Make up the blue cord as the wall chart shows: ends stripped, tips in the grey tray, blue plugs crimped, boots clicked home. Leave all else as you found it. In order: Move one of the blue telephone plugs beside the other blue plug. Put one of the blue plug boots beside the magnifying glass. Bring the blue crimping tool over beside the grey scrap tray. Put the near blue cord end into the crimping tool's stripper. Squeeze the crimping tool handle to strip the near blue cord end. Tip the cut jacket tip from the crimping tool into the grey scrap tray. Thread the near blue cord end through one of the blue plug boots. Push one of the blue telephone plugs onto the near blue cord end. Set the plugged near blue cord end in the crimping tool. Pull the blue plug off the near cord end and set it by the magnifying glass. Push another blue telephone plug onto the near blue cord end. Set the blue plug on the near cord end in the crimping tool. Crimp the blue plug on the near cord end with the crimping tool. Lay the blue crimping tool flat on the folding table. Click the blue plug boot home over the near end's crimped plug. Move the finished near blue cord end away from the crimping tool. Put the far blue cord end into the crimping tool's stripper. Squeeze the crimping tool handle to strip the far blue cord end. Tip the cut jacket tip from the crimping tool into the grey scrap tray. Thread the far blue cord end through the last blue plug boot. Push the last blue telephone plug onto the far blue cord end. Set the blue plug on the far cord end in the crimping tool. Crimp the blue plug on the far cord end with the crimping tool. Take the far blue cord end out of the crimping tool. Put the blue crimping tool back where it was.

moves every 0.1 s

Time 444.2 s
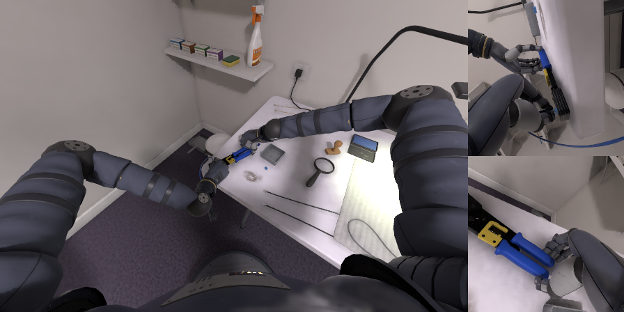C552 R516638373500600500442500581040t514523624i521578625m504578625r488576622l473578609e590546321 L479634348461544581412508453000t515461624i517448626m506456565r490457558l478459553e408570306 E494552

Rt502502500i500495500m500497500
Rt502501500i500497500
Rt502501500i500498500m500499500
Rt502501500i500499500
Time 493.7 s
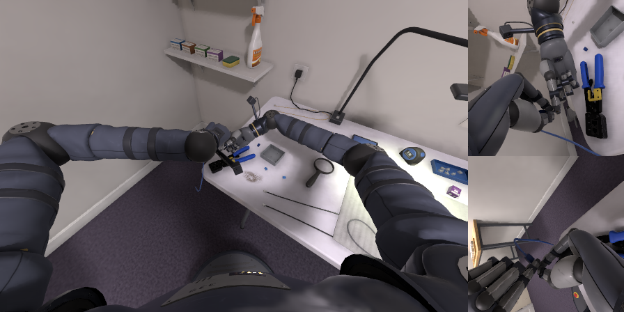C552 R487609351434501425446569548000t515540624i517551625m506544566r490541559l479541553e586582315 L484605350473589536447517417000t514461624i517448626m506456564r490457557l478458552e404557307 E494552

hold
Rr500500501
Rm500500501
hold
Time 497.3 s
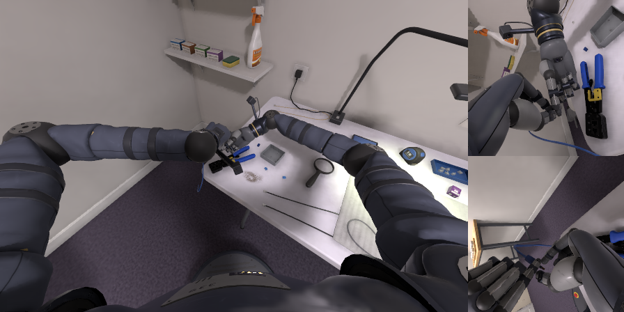C552 R487609351434501425446569548004t515533624i516561625m507544574r490540565l478540558e586582315 L484605350473589536447517417000t517461625i516448626m506455564r490457557l478458551e404557307 E494552

Rl501499501
hold
hold
hold
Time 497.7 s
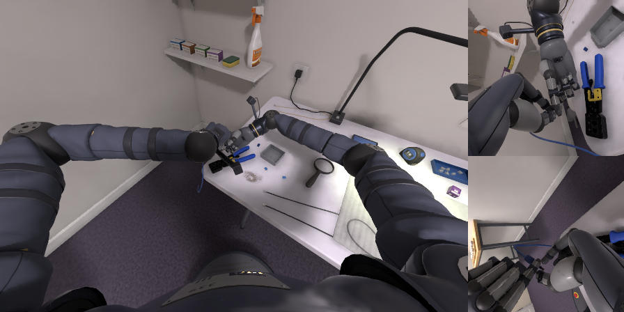C552 R487609351434501425446569548004t515533624i516561625m507544574r490540566l479539559e586582315 L484605350473589536448517417000t517461624i517448626m506455564r490458557l478458551e404557307 E494552

hold
hold
hold
hold
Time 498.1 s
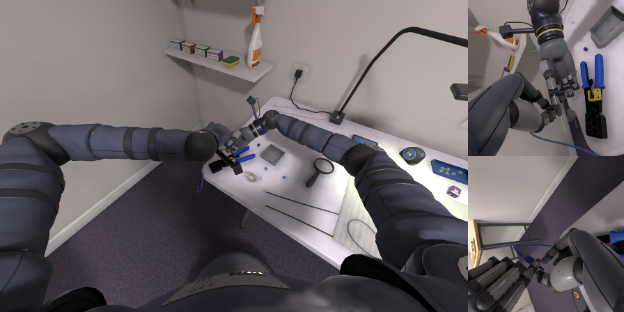C552 R487609351434501425446569548004t515533624i516561625m507544574r490540566l479539559e586582315 L484605350473589536448517417000t517461624i517448626m506455564r490458557l478458551e404557307 E494552

hold
Lt500492498m500500501l500500501
hold
hold
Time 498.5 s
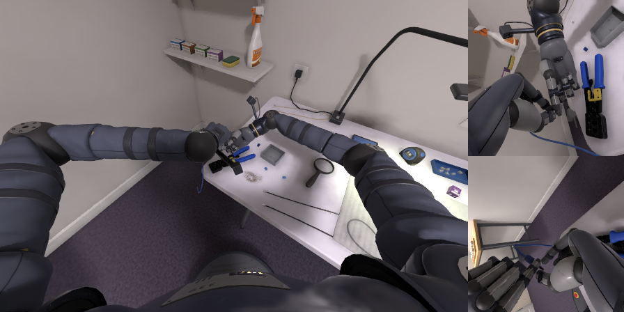C552 R487609351434501425446569548004t515533624i516561625m507544574r490540566l479539559e586582315 L484605350473589536448517417000t516461624i517448626m506455564r490458557l478458552e404557307 E494552

hold
hold
hold
hold
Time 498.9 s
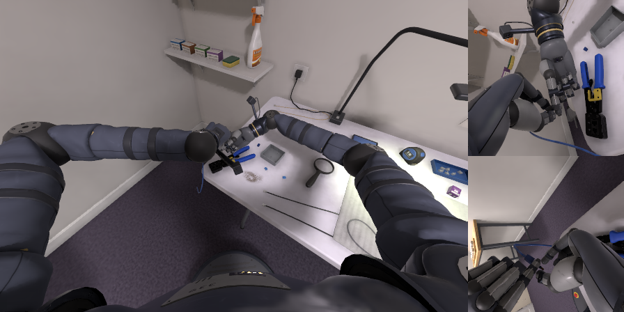C552 R487609351434501425446569548004t515533624i516561625m507544574r490540566l479539559e586582315 L484605350473589536448517417000t516461625i517448626m506455565r490458557l478458552e404557307 E494552

hold
hold
hold
hold
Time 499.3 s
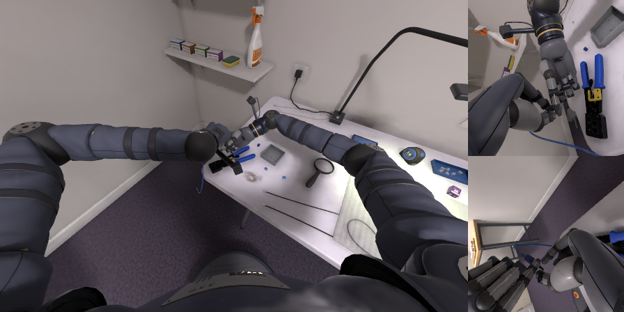C552 R487609351434501425446569548004t515533624i516561625m507544574r490540566l479539559e586582315 L484605350473589536448517417000t516461625i517448626m506455565r490458557l478458552e404557307 E494552

Lt499492497
hold
R500500499
R500500498
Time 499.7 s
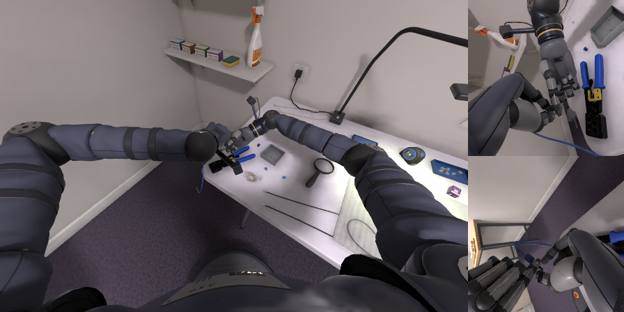C552 R487609351434501425446569548004t515533624i516561625m507544574r490540566l479539559e586582315 L484605350473589536448517417000t515461624i517448626m506455565r490458557l478458552e404557307 E494552

hold
hold
Rt500501500i500499500
Rt500504500i500497500
hold
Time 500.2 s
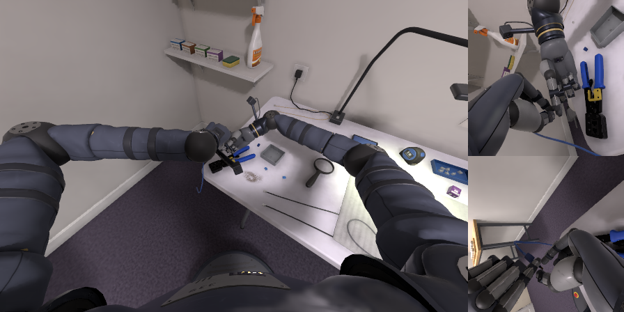C552 R487609350434501425446569548002t515534624i516560625m507544574r490540566l479539559e586582315 L484605350473589536448517417000t515461624i517448626m506455565r490458557l478458552e404557307 E494552

Rt500504500i500496500
Rt500504500i500496500
Rt500504500i501496500
Rt500504500i501496500
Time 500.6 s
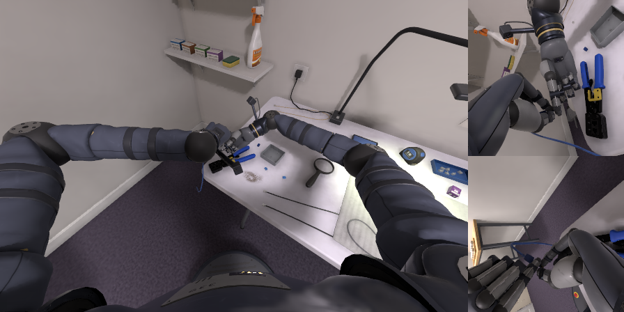C552 R487609350434501425446569548000t515538624i516555625m507544574r490540566l479539559e586582315 L484605350473589536448517417000t515461624i517448626m506455565r490458557l478458552e404557307 E494552

Rt500501500i500499500
Rt500502499i500498499m500500498r500500499l500500499
Rt500505499i500495499m500500497r500500498l500500498
Rm500500497
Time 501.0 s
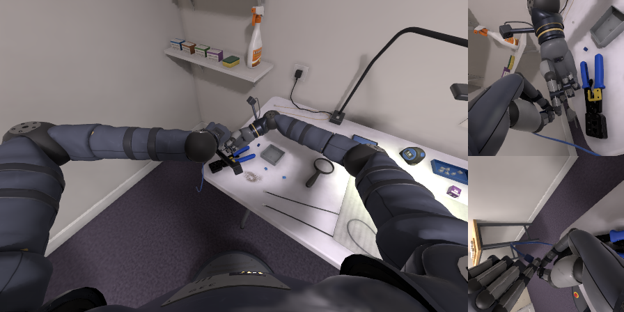C552 R487609350434501425446569548000t515539625i516555626m507544573r490540565l479539558e586582315 L484605350473589536448517417000t515461624i517448626m506455565r490458557l478458552e404557307 E494552

Ri501496499r500501498
Rm500500499l500500499
hold
Lt502492498
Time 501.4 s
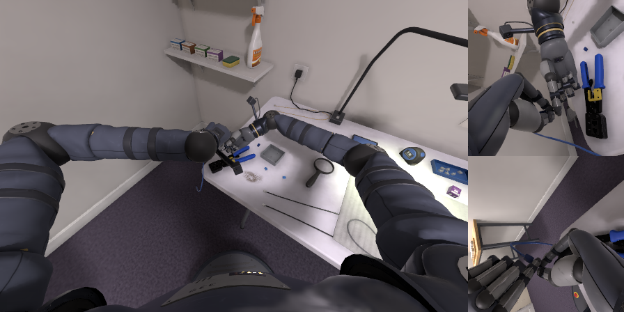C552 R487609350434501425446569548000t515539625i517555626m507544571r490541563l479540557e586582315 L484605350473589536448517417000t515461624i517448626m506455565r490458557l478458552e404557307 E494552

hold
Lt502493498
Lt502494498i501505498r500500501l501501500
Lt501495499i501504499m500501501l501501501
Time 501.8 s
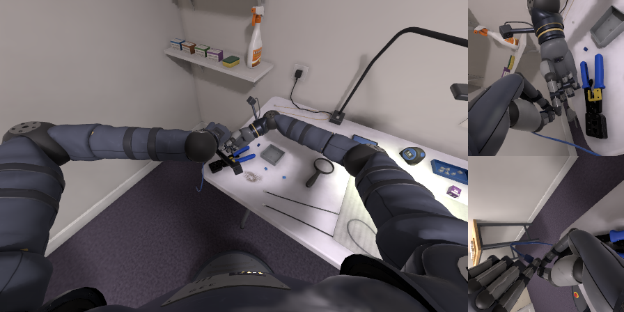C552 R487609350434501425446569548000t515539625i517555626m507544571r490541563l479540557e586582315 L484605350473589536448517417000t515461625i517448626m506455565r490458557l478459552e404557307 E494552

Lm500501502r500501502l501501502
Li500503499m500501502
Lt501494498m500500502
hold
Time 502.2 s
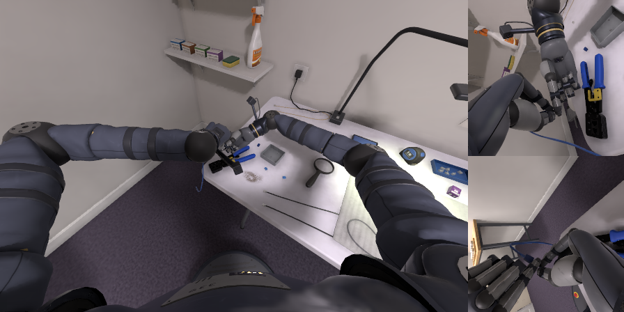C552 R487609350434501425446569548000t515539625i517555626m507544571r490541563l479540557e586582315 L484605350473589536448517417000t515462625i517448626m506456567r490458559l479460554e404557307 E494552

hold
R500500499
R501501499
R502502499
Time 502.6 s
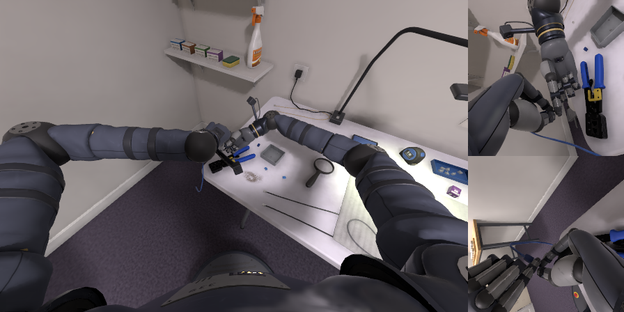C552 R488609350434501425446569548000t515539625i517555626m507544571r490541563l479540557e587582315 L484605350473589536448517417000t515462625i517449626m506456567r490458560l479460554e404557307 E494552

R502502499
Rt501504499m500500499
hold
hold
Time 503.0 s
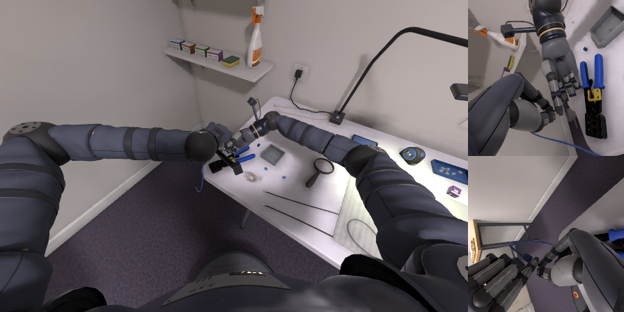C552 R488610350434500425446569548000t516539625i517555626m507544570r490541563l479540557e587582315 L485605350473589536447517417000t516462625i517449626m506456567r490458560l479460554e404557307 E494552

hold
R502502499
R503503499
R503503499
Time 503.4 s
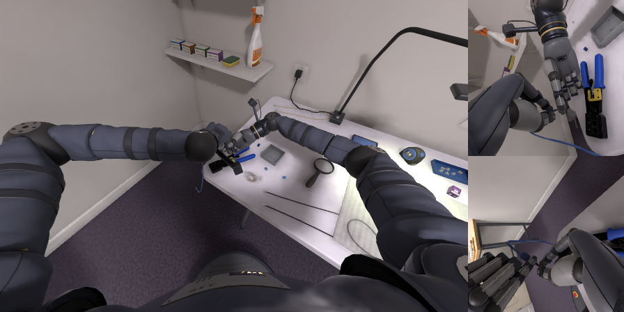C552 R489611350434501425446569548000t516541625i517553625m507544570r490541563l479540557e587583314 L484605350473589536448517417000t515462625i517449626m506456567r490458560l479460554e404557307 E494552

R502502499t500503499i500497499
Rr500500499
hold
hold
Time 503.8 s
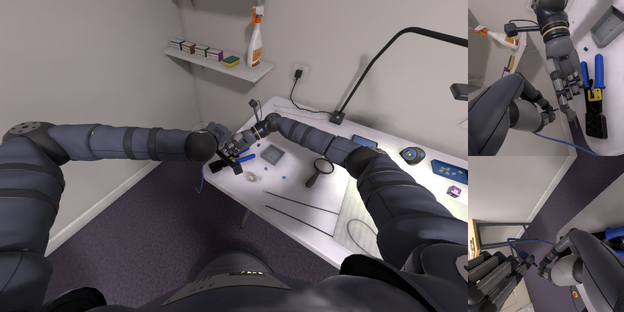C552 R489611349434501425446569548000t515541625i516553625m507544570r490541562l479540557e588583314 L484605350473589536448517417000t515462625i517449626m506456567r490458560l479460554e404557307 E494552

hold
hold
hold
Lt501493498r500500501
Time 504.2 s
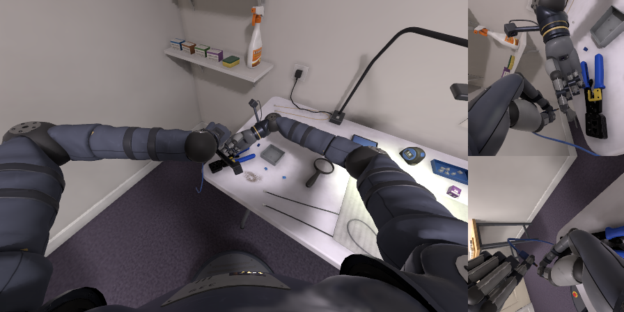C552 R489611349434501425446569548000t515541625i516553625m507544570r490541562l479539557e588583314 L484605350473589536448517417000t515462625i517449626m506456567r490458560l479460554e404557307 E494552

hold
hold
R509500503500500498500t500502499i500498499m500500501 L503495501495495496500
R517500507501501496500t500497500i500503500m500500502r500500502l500500501 L506490502490491492500
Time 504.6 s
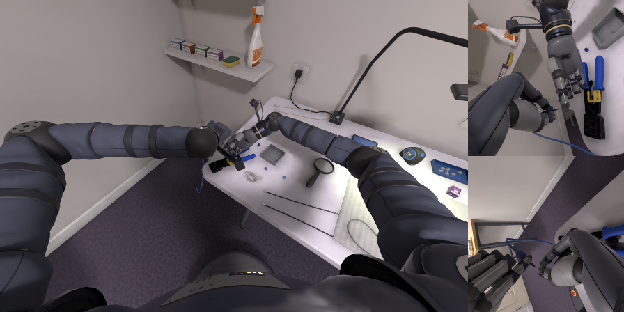C552 R492611350434502425448570548000t515541624i516553625m507544570r490541562l479539557e589582314 L485604350475592530452515413000t515462625i517449626m506456568r490458560l479460554e405557307 E494552

R521499509502502496500t500492500i499508500m500500504r500499503l500500502 L508489503489490491500
R521499508502501496500t500491500i499509500 L508490504489490491500
R520499508502501496500r500500502l500500502e510489499 L508491504489489490500
R520498509502501496500 L508491504489489490500
